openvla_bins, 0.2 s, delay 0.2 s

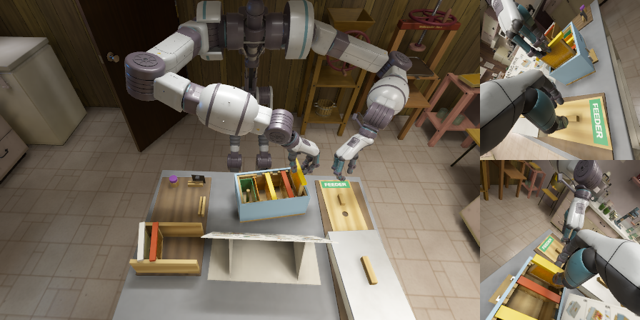R 229 31 978, -2 72 70, 99 -8 11, 15, tips 21 38 155, 30 73 155, 6 74 154. L 430 51 1046, 14 82 56, 88 -37 31, 31, tips 21 -32 153, 30 -84 155, 6 -84 154. Base. Camera 954, 0 -68 -73

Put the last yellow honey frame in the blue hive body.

128 138 138 128 128 128 0 128 128 128 128 128 128 128 128 128 128 128 128 128 128 128 66 128 128 128 128 128 128 128 128 128 128 128 128
